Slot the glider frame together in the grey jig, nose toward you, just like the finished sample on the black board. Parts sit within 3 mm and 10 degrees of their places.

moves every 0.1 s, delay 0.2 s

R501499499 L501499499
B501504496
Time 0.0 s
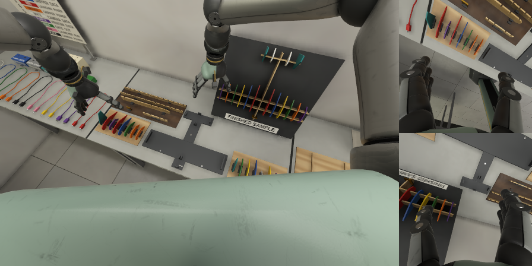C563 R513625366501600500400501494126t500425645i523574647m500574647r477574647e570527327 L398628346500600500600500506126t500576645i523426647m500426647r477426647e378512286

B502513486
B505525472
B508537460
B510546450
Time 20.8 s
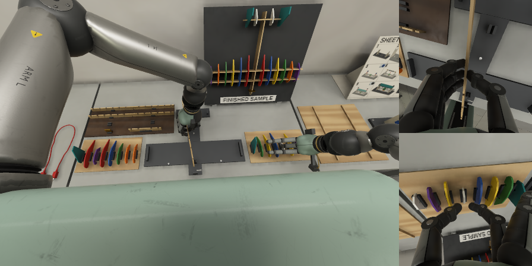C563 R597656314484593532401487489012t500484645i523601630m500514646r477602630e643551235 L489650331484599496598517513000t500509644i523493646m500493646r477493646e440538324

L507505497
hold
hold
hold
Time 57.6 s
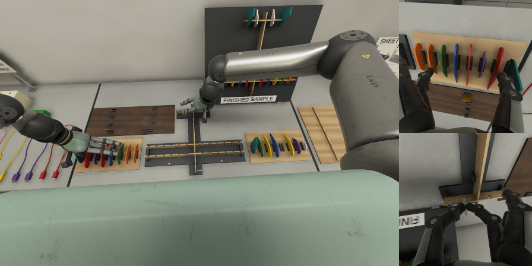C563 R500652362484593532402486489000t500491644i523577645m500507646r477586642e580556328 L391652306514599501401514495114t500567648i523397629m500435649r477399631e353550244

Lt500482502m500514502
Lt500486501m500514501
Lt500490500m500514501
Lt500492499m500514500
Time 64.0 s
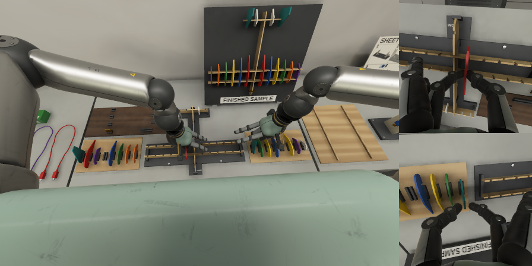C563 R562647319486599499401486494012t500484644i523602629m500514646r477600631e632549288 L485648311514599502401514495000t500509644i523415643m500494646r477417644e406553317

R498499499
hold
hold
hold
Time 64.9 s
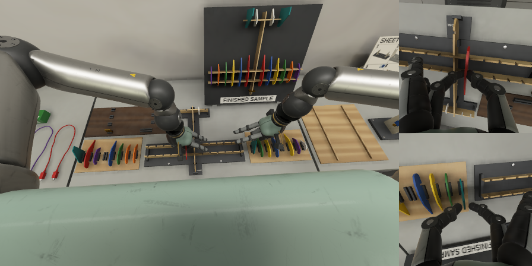C563 R562648319486599499401486494012t500484644i523602629m500514646r477600631e632549288 L484650311514599502401514495000t500509644i523415643m500494646r477417644e406554317

R499505498 L500505499
R500505499 L500505499
R500505499 L499505499
R499504499 L499505499
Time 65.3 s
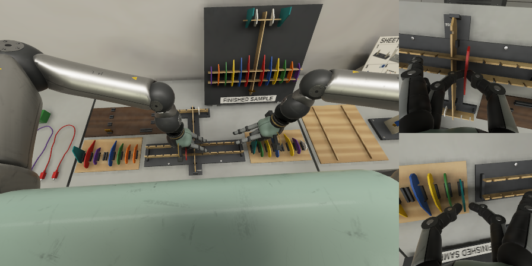C563 R562650319486599499401486494012t500484644i523602629m500514646r477600631e631551289 L484652311514599502401514495000t500509644i523415643m500494646r477417644e406556317

R499504499 L499505499
R499503499 L499505499
R499502499 L499505499
L500505499
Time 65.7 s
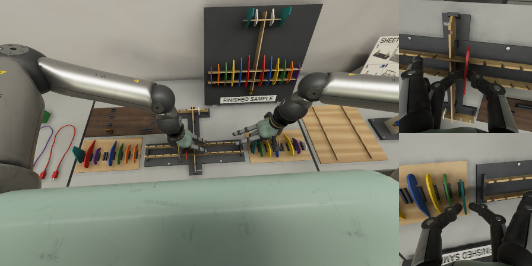C563 R562653319486599499401486494012t500484644i523602629m500514646r477600631e631551289 L484654311514599502401514495000t500509644i523415643m500494646r477417644e406557317

L500504499
hold
hold
Rt500502500m500498500r500502498 Lt500488494m500520490r500497498
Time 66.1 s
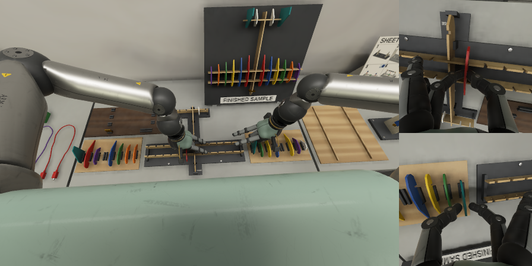C563 R562653319486599499401486494012t500484644i523602629m500514646r477600631e631552289 L484656311514599502401514495000t500509644i523415643m500494646r477417644e406559317

R500499499t500504500m500496500 Lt500498499m500504499r500499500
Rm500496500 Lt500501500m500499500
Rt500504500m500496500 L499500499
Rt500504500m500496500 Lt500501500m500500499
Rt500504500m500496500 Lt500501500m500500499r500501501
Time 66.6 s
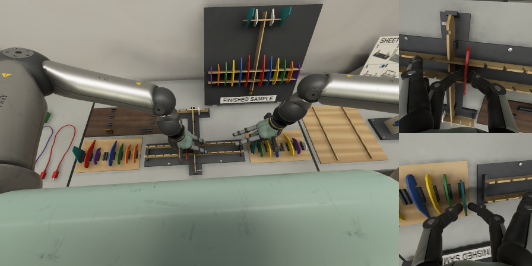C563 R562653319486599499401486494005t500487644i523602629m500511646r477600632e631552289 L484656311514599502401514495001t500510644i523415643m500492647r477417644e406559317

Rt500504500m500495500 Lt500505500i500497498m500496500r500497498
R499497499t500506497i500499501m500489495r500502498 L500497498t500505500m500495500
R499487499t500513493i500496503m500477487r500499501e501492500 L499488498i500496498r500496497
R496477502t500520488i500493506m500469479r500496503 L495479499t500502500i500491494r500494496
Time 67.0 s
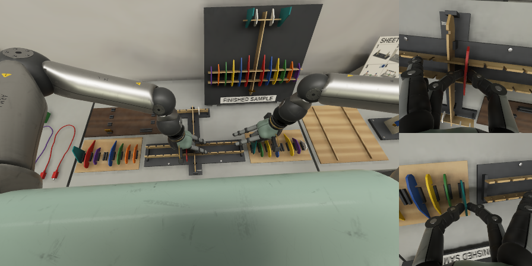C563 R562653319486599499401486494001t500490645i523602629m500508647r477600632e631551289 L484656311514599502401514495005t500513644i523414642m500489646r477417643e406558317

R485475512t500519489i500494505m500471481r500494505 L481480499i500490493r500488492
R473479522t500520489i500494505m500470481r500493505 L466485497r500482487
R464484531t500519490i500494505r500493505 L454491497i500495496r500485489e456488476
R460488535i500494504 L447495497i500496496r500493494e451490468
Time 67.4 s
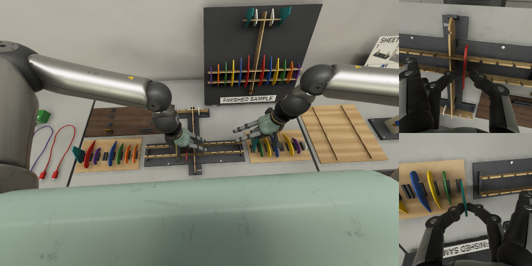C563 R558644323486599499401486494000t500492644i523596635m500507646r477595636e627547295 L479649311514599502401514495011t500516644i523405636m500486646r477412640e397553313

R459492536r500495503 L445498496i500496496r500496496e450494461
R460494536i500496502 L445500495r500496497e452496456
R460495536i500495503r500497502 L446500496i500494495e457497453
R460497536i500494503r500496502 L446501496e462496451
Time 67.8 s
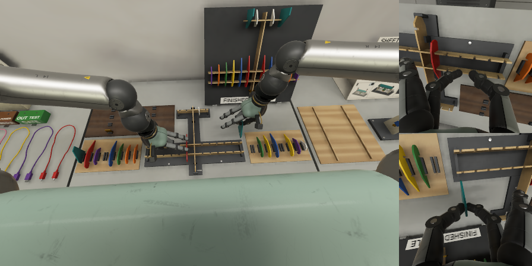C563 R541640339486599498401486494000t500492644i523589639m500507646r477588641e612545312 L457648309514599502401514495011t500516644i523403634m500486646r477401632e376550296

R461499535i500494503 L446503497
R461499536 L446504497
R461501536i500495502r500497501 L446505496
R463502534 L447505496
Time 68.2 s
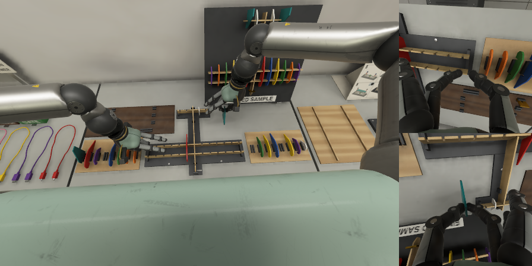C563 R524640355486599498401486494000t500492644i523583643m500507646r477583643e592545324 L433649308514599502401514495011t500516644i523398630m500486646r477397629e361549273

R471504526i500496502r500497501 L447507496
R481505518r500497501 L451508497
R491503509 L461509497
L474509497
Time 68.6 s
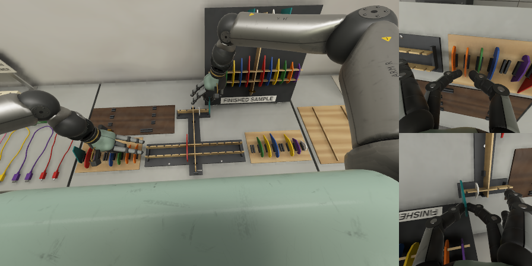C563 R509641369487599498401487494000t500492644i523578645m500507646r477580644e575547329 L409652307514599502401515495011t500516644i523397629m500486646r477397629e355550253

L488505498
hold
hold
hold
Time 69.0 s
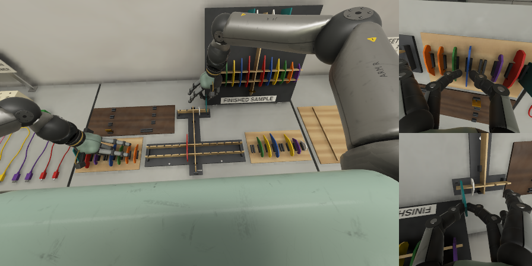C563 R508642370486599499401486494000t500492644i523577645m500507646r477578645e574547329 L399655307514599502401514495011t500516644i523397629m500486646r477397629e354551249

hold
hold
R502499499
hold
R502499499
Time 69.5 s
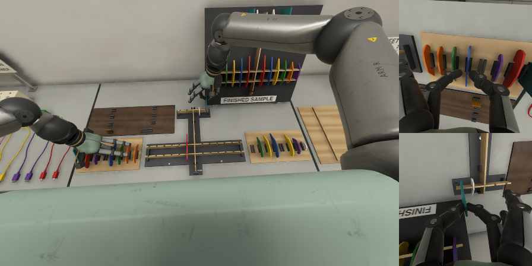C563 R508642370486599499401486494000t500492644i523577645m500507646r477578645e574547329 L399655307514599502401514495011t500516644i523397629m500486646r477397629e354551249

hold
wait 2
R501501499499500500500 L500502499499500500500
R500502499499501501500 L500504499
R500504499 L500505500
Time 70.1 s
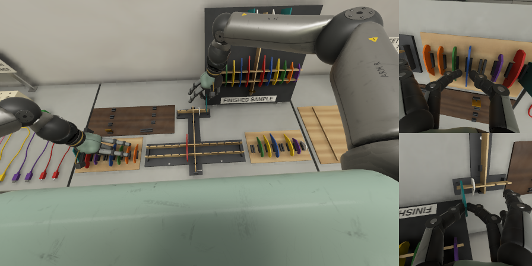C563 R508642370486599498401486494000t500492644i523577645m500507646r477578645e574547329 L399656307514599501401514495011t500516644i523397629m500486646r477397629e354551250

R501504498 L501505499
R501505498 L501504499
R501505499e496501501 L501504499
R501505499e496500501 L501505499
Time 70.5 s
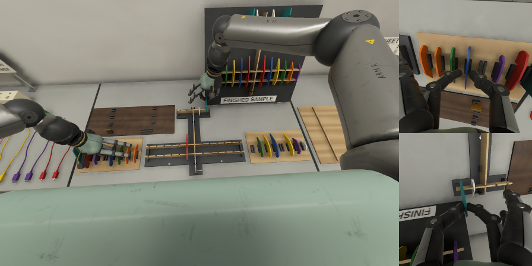C563 R508644370486599498401485495000t500492644i523577645m500507646r477578645e574549329 L399658307514599501401514495011t500516644i523397629m500486646r477397629e354551251

R501504499 L501505499e500499505
R501505499 L501504499
R502505499 L501502500
R502505498 L500502499
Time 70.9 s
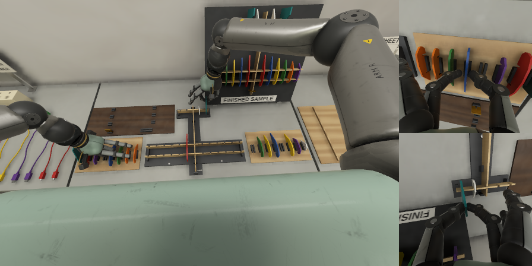C563 R508646370486599498401486495000t500492644i523577645m500507646r477578645e573549329 L399660307514599501401514495011t500516644i523397629m500486646r477397629e355551252

R501505499 L500502499
R501503499
R501501499
hold
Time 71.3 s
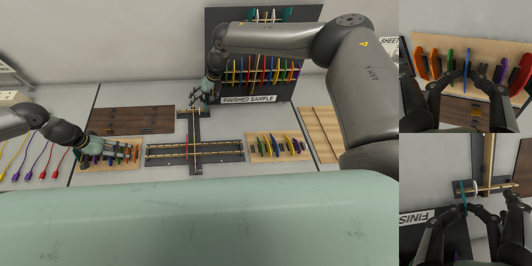C563 R508648370486599498401486495000t500492644i523577645m500507646r477578645e573550329 L399661307514599501401514495011t500516644i523397629m500486646r477397629e355551253

hold
Rt500510496m500483492 Lt500498500m500503500
Rt500499500m500499500 L501498499t500496500m500505500
Rm500501500
Lt500496501m500505500
Rt500500499m500500499 Lt500496501m500505500
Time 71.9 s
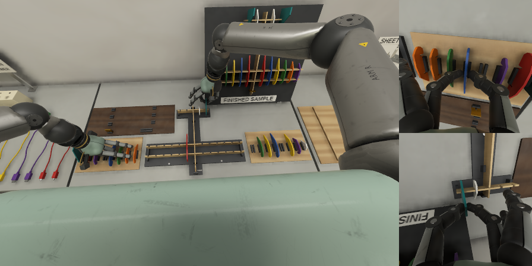C563 R508648370486599498401485495000t500490644i523577645m500508647r477578645e573550329 L399661307514599501401514495007t500514644i523397629m500489647r477397629e355551253

Rt500499499m500500499 Lt500496500m500505500
Rt500496500m500503500 Lt500497498m500506497
R501497499t500496500m500503500 L501497499t500489494i500503502m500518490r500504504
R501488499i500502499r500502499 L501489499t500482490i500506505m500528482r500506505
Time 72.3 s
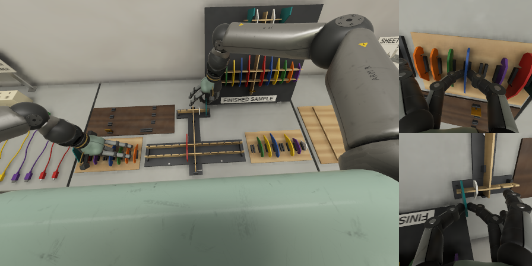C563 R508649370486599498401486495003t500489644i523577645m500510646r477578645e573550329 L399661307514599501401514495001t500511645i523397629m500492647r477397629e355551252

R502479498t500498501i500513493m500502500r500512494 L503480499t500480489i500506505m500530481r500506505
R508482493i500519489m500502500r500517491 L515478500t500480489i500506505r500506505
R517492488t500499501i500519488r500516490 L529481501i500506505r500506505
R529499482i500513491r500511492 L541485502i500507505r500507505
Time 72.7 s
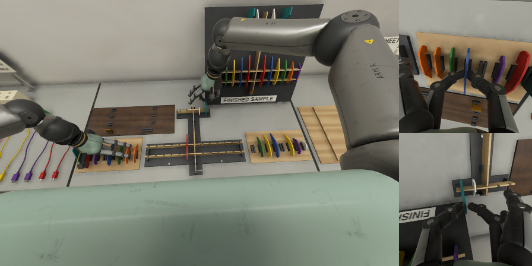C563 R509643370485599498401485495009t500486644i523584642m500513646r477585642e576547329 L400656306514599501401514495000t500509644i523403634m500494646r477403634e355550251

R539502476i500507494r500507494 L548489502i500507505
R543503472i500504496r500508493 L551492502e512498542
R543504471i500503497 L550493501i500504502r500504502e516497545
R542505470r500504496 L550494501i500502501r500505503e521497548
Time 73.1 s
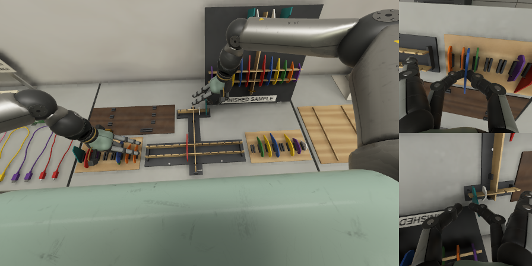C563 R522643361485599498401485495011t500485645i523599632m500514646r477597634e593547323 L418650308514599501401514495000t500509644i523410640m500494646r477410639e358549265

R542505470r500504496 L550496501
R542506471500499500500 L550497502i500504502r500505503
R543506471r500504496 L550497502
R542506472e533499471 L550497501e539501546
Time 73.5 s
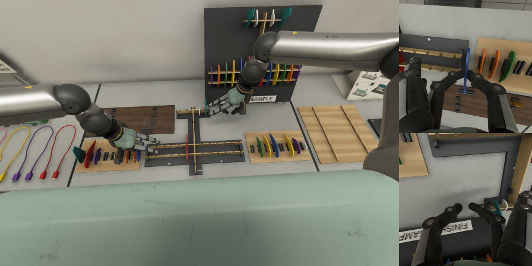C563 R540646349485599498401485495011t500485645i523599632m500514646r477599632e612548312 L440649309514599501401514495000t500509644i523413641m500494646r477415642e368550286

R541506471500500499500i500504496 L549498502i500503502
R541506471 L548500502
R541507471 L546502501
R542507471r500504496 L537503502i500500499
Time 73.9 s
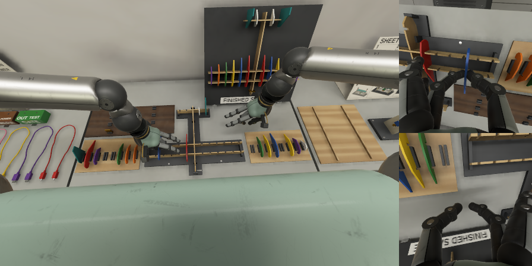C563 R558648336486599499401486494011t500485645i523599632m500514646r477599633e626548297 L461648310514599501401514495000t500509644i523418644m500494646r477418644e386551305

R542507472 L524504500
R540508473 L511502499
R537509473r500504496 Li500503501
R529508478
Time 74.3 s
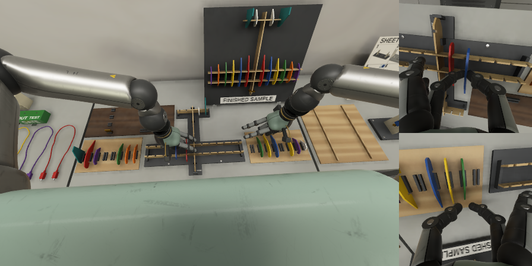C563 R576652324486599499401486494011t500485645i523599632m500514646r477598633e637550277 L475649310514599501401514495000t500509644i523419643m500494646r477418644e397553313

R520507486
R510504493r500504496
hold
hold
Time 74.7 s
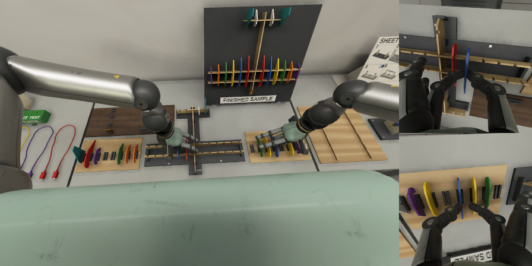C563 R588656316486599498401486494011t500485645i523599632m500514646r477598633e641551267 L476649311514599501401514495000t500509644i523421645m500494646r477418644e397553313

hold
Rr500504496
hold
L498500499
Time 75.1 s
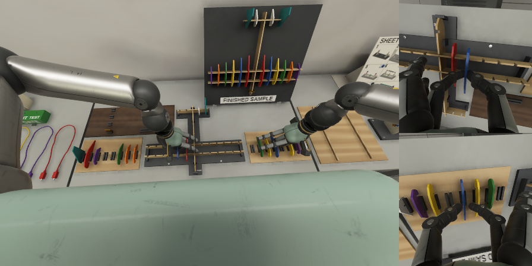C563 R588656316486599498401486494011t500485645i523599632m500514646r477598633e641551267 L476649311514599501401514495000t500509644i523422645m500494646r477418644e397553313

R498499500r500507494
hold
Rr500504496
Rr500501499 L499499499
hold
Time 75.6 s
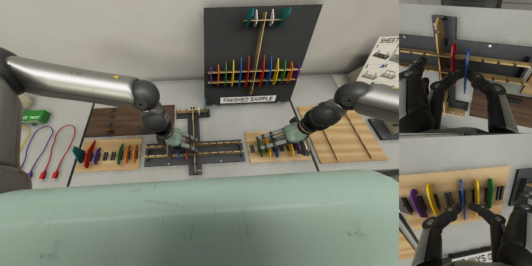C563 R588656316486599498401486494011t500485645i523599632m500514646r477603629e641551267 L475650311514599501401514495000t500509644i523422645m500494646r477418644e396553312

R499500498r500503497 L500500499
R499503498501500500500r500503497 L501502500500500501500
R499504499 L501504500501500501500
R500505499 L500505499e504500502
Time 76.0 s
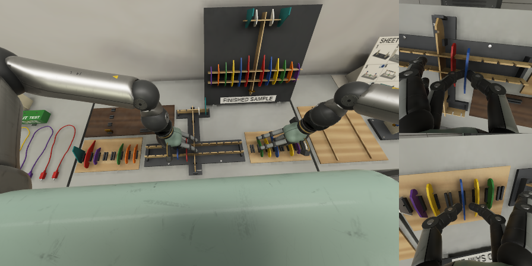C563 R588656316486599498401486494011t500485645i523599632m500514646r477601631e641551267 L475650311514599501401514495000t500509644i523422645m500494646r477418644e397554313

R499505499 L499505498
R499504499 L499505499
R499504499 L499505499
R499505499 L499505499
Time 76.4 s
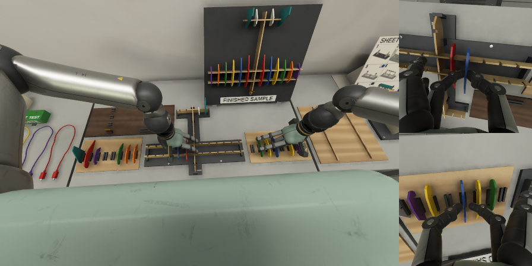C563 R588658316486599499401486494011t500485645i523599632m500514646r477601631e640551268 L476652311513599502401513495000t500509644i523422645m500494646r477418644e398554313

R500505499 L499505499
R500503499 L499505499
R499502499 L499505499
L499505499
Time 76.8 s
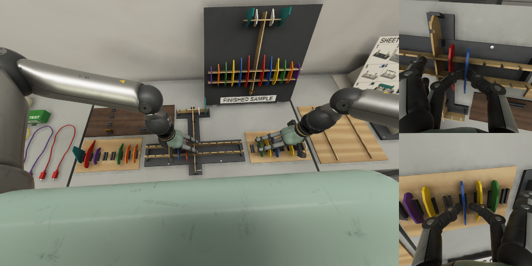C563 R588661316486599499401486494011t500485645i523599632m500514646r477601631e640552269 L476654311513599502401513495000t500509644i523422645m500494646r477418644e398556313

R499500499 L499505499
R499500499 L500503499
hold
hold
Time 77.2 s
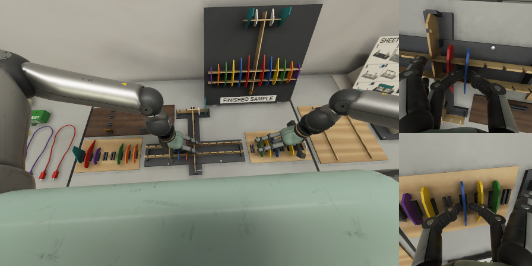C563 R588662316486599499401486494011t500485645i523599632m500514646r477601631e640552269 L476657311513599502401513495000t500509644i523422645m500494646r477418644e399557313

hold
R500499500t500503500i500503497m500497500r500502498 Lt500490496m500516492
R501499500t500505500m500496500 L499499499t500501500m500501500
Rm500496500 Lm500499500
Rt500505500m500495500
Rt500505500m500496500 Lt500500499m500500499
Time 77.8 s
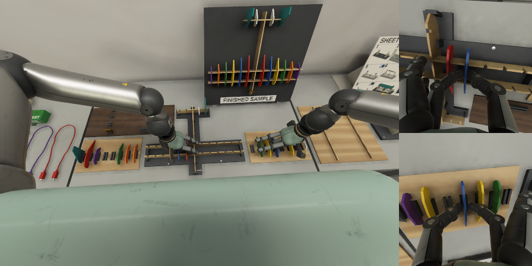C563 R589662316486599499401486494006t500488645i523599632m500511646r477600631e640552269 L476656311513599502401513495000t500511644i523422645m500493646r477418644e399557313

Rt500502500m500495500 Lt500501499m500500499
Rt500507497i500503498m500489495r500501499 Lt500504500m500497500
R499498499t500514492i500499500m500477487r500498501 L499498499t500504500m500497500
R499489499t500521488i500496503m500469480r500495504 L499490499t500503500
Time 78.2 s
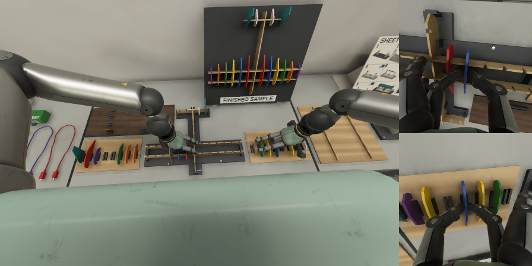C563 R589662316486599499401486494001t500490645i523599633m500509647r477600632e640552269 L476657311513599502401513495003t500512644i523422645m500491646r477418644e399557313

R497479499i500494505r500494504 L496482499t500501500i500489494m500497500r500490494
R485477498t500520489i500494505r500496503 L484485498t500500501i500486492r500488493
R471480497i500493505r500497502e495494518 L470492497t500500501i500482489r500489492
R459484498m500469481 L457498496t500501501i500486490r500492494
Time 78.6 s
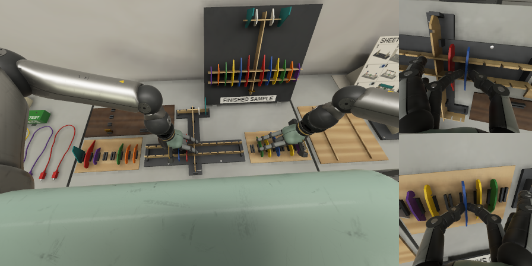C563 R587656316486599499401486494000t500492644i523596635m500507646r477591639e640551268 L474652311513599502401513495009t500515644i523417642m500488646r477413641e395554311

R452488498i500496503 L449499497i500490492r500495496
R450491496i500495503r500501499 L446500497i500494495m500499500r500494495e455493459
R449492496 L446500496i500497498e457492455
R450494496i500499501 L448501496e462495453
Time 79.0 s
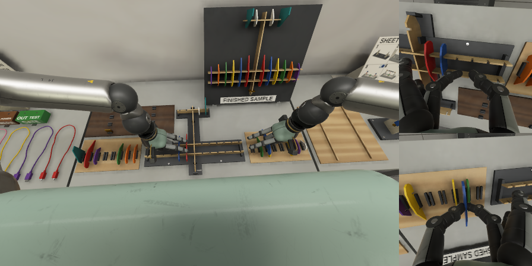C563 R569650315486599499401486494000t500492644i523589640m500507646r477587642e635549282 L455651310513599502401513495011t500515645i523400631m500487646r477405636e376552296

R450495496i500498501 L447501496i500499500r500496496e467497451
R450495497 L447501497500500500500e471496450
R451497496i500499500 L447502497
R451497496i500499500 L447502496
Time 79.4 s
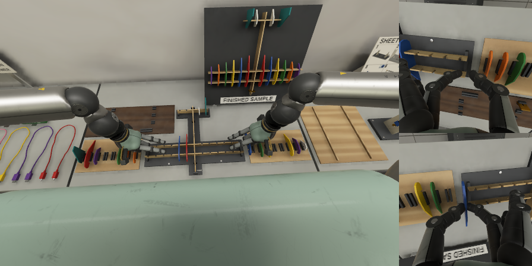C563 R547648314486599499401486494000t500492644i523585642m500507646r477584643e622550303 L432651308513599502401514495011t500515645i523397629m500486646r477405636e361549274

R450498497i500498501e453500538 L447503496i500499499r500495496
R450500497i500496502 L447503496500500500500
R454502497 L448503496
R464505496 L448504496r500496497
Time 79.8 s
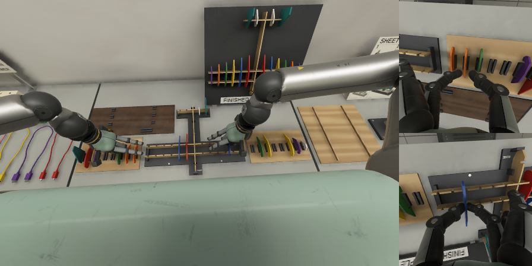C563 R526647313486599499401486494000t500492644i523583643m500507646r477584643e601551319 L409653307514599502401514495012t500515645i523399630m500486646r477404635e354550253

R477506497500499501500 L451504497r500496496
R490504499i500498501 L462504497r500496496
L475504498r500497497
L487503498
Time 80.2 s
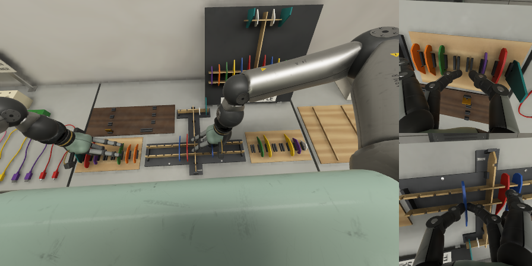C563 R512649312486599499401486493000t500492644i523581644m500507646r477584643e590554325 L387655306514599502401515495012t500515645i523399630m500486646r477400631e354550242

hold
hold
hold
hold
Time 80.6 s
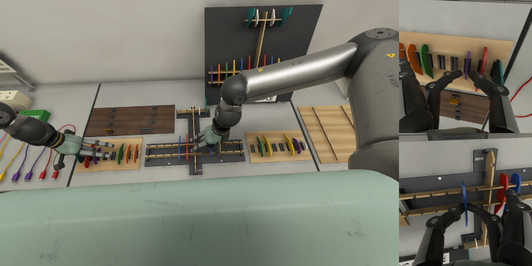C563 R511649313486599499401486493000t500492644i523579645m500507646r477584643e590554325 L381656306514599502401514495012t500515645i523399630m500486646r477398629e353550241

hold
R503500499 L503498500
hold
L502499500
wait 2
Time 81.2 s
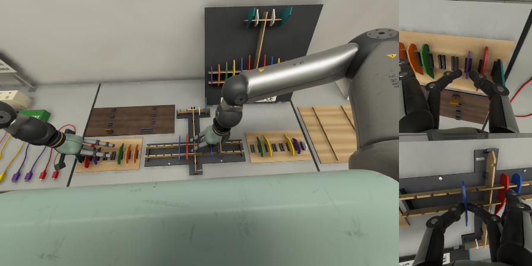C563 R512649313486599499401486493000t500492644i523579645m500507646r477584643e590554325 L382656306514599502401514495012t500515645i523399630m500486646r477398629e353550242

hold
R501501499500501500500 L501501499
R501504498 L501503499
R501505498501501499500 L501504499
R501505499 L501504499
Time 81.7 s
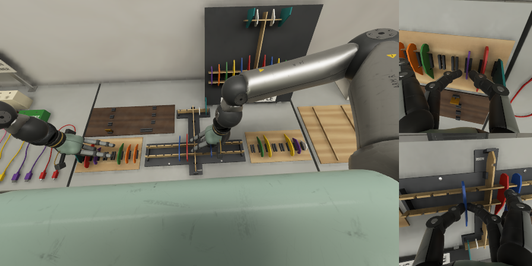C563 R512650312486599499401486494000t500492644i523579645m500507646r477584643e590554325 L382657306514599502401514495012t500515645i523399630m500486646r477398629e353550242

R501505500 L500505499
R501505499 L500505499
R501505499 L501504499
R500505499500500501500 L501504499500500500500
